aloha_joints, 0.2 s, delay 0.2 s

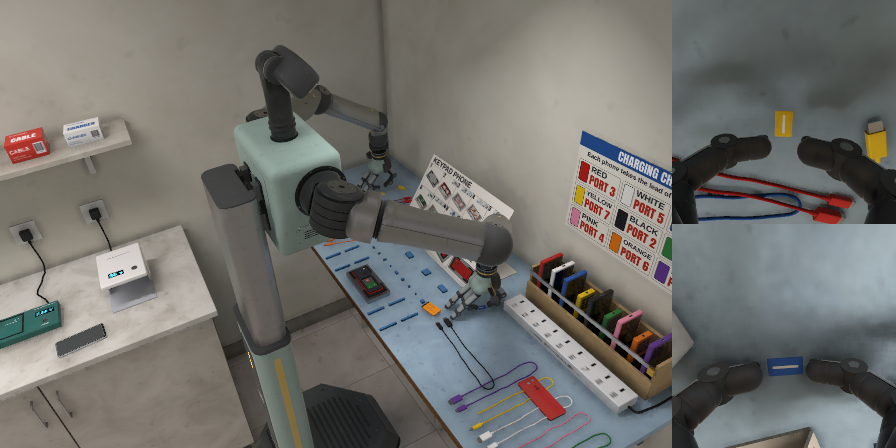R joints 72 36 -106 83 -62 -11 -28, 516 -223 850, -1 1 -100, -96 27 1, 28, tips 0 -23 128, 23 102 129, 0 22 130, -23 103 129. L joints 82 46 -125 55 -51 16 -74, 577 506 879, 2 1 -100, 100 -2 2, 17, tips 0 18 129, 23 -102 129, 0 -16 130, -23 -103 129. Torso joints 883. Base. Camera -286 -1141 2066, 29 75 -59, 90 -43 -10
[1.433, 0.798, -2.186, 0.958, -0.889, 0.282, -1.291, 0.13, 0.000, 0.018, 0.129, 0.023, -0.102, 0.129, 0.000, -0.016, 0.130, -0.023, -0.103, 0.129, 1.253, 0.622, -1.846, 1.447, -1.079, -0.188, -0.487, 0.22, 0.000, -0.023, 0.128, 0.023, 0.102, 0.129, 0.000, 0.022, 0.130, -0.023, 0.103, 0.129, 0.883, 0.000, 0.000, 0.000]

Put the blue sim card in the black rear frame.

[1.434, 0.797, -2.187, 0.957, -0.890, 0.282, -1.291, 0.14, 0.000, 0.019, 0.129, 0.023, -0.102, 0.129, 0.000, -0.016, 0.131, -0.023, -0.103, 0.129, 1.249, 0.619, -1.848, 1.441, -1.076, -0.184, -0.491, 0.14, 0.000, -0.019, 0.129, 0.023, 0.102, 0.129, 0.000, 0.015, 0.131, -0.023, 0.103, 0.129, 0.882, 0.000, 0.000, 0.000]
